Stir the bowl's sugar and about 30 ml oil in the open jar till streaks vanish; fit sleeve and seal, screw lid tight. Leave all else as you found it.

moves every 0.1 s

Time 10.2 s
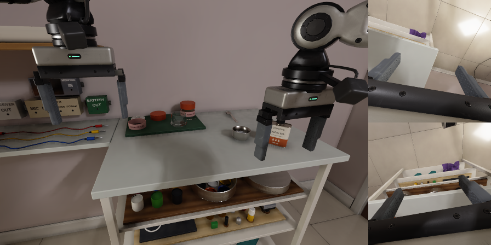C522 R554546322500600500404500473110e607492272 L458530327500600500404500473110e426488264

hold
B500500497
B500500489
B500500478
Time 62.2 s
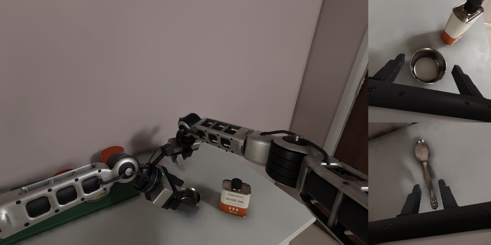C522 R498601395481588543591500541036e555548317 L505593341568568528539499408095e415555277

R499507501 L469478478494494504500
L462482472493492506500
R500501500500500501465 L458484469492490507500
L457485468491489507500
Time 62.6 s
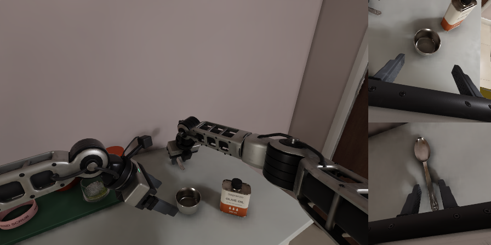C522 R497603396481588543591500541030e554549317 L489585330558576529550494414095e401546270

L457486468491489507500
L457486468492489507500e474477473
L457485467492489507500
R500500500 L457485467493489508500
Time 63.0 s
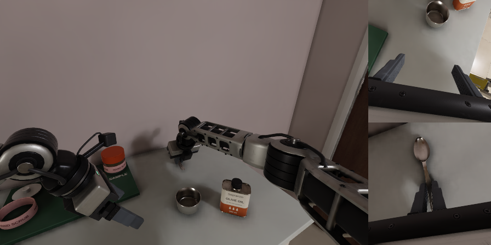C522 R497603396480588543591501541011e555549317 L471578316545585528565491424095e388537257

L457485468493489508500
L457485468493488507500
L456484468494488507500
L456484467494488508500
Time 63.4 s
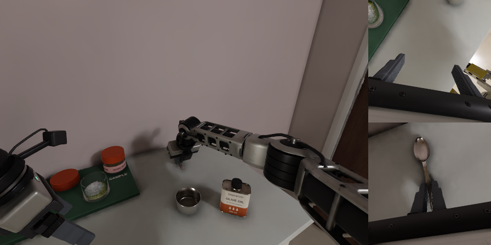C522 R497603396480588543591501541011e555549317 L452571302530591527578492438095e380532241

L457484467494488508500
L458485469495488507500
L460486471496488507500
L469489477497491506500
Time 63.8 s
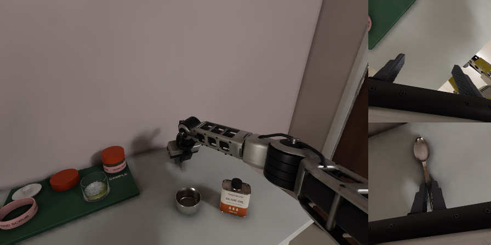C522 R497603396480588543591501541011e555549317 L433564288515595525589498454095e376530225

L480493485497495504500
L490496494498497502500
hold
L500500500500500500500
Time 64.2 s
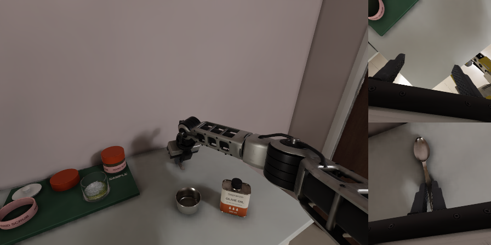C522 R497603396480588543591501540011e555549317 L428562284510597524591500459095e375530221

hold
R500499500
R500494500
R500487500499500500500
